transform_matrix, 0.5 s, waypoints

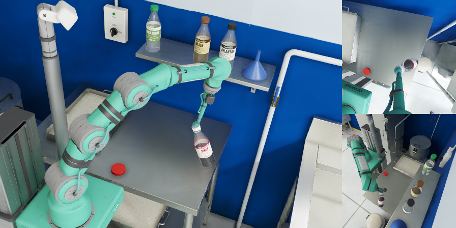R 368 530 231, -16 -4 -99, 89 42 -16, 40. Camera 664 -753 1365, -24 73 -64, 93 36 6
matrix: -0.420 0.893 -0.161 0.368 0.907 0.420 -0.036 0.530 0.035 -0.161 -0.986 0.231; gripper: 0.040

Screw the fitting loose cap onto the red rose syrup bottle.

matrix: -0.408 0.842 -0.353 0.325 0.909 0.412 -0.068 0.521 0.088 -0.349 -0.933 0.234
